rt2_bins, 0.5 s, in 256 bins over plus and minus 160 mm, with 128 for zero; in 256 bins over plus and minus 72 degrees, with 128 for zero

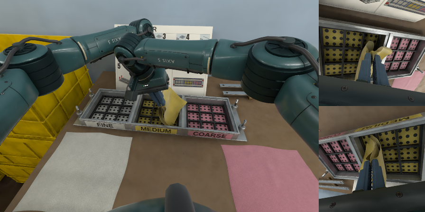R 506 43 113, 15 -36 -92, 8 93 -35, 4. L 603 39 115, -2 -36 -93, -3 -93 37, 6. Base. Head 6 43. Camera 112 8 464, 73 7 -68, 10 -100 0

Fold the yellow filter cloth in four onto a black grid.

0 129 136 124 129 128 128 240 129 137 124 129 128 128 239 128 128 128 128 128
